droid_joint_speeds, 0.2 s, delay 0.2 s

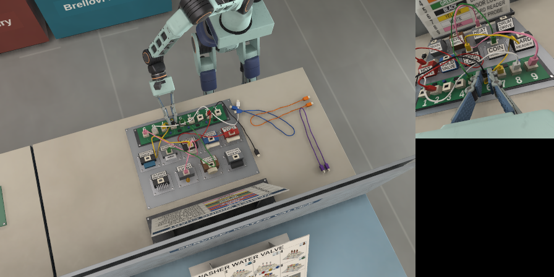R joints 53 50 -28 116 99 69 26, 348 -411 61, 79 0 -61, -2 -100 -2, 15. Torso joints 390. Base. Camera 1022 -540 1550, -33 15 -93, 34 94 3

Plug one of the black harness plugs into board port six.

[0.00, 0.04, 0.02, -0.01, 0.03, -0.01, -0.02, 1.00, -0.001, 0.000, 0.000, 0.00]
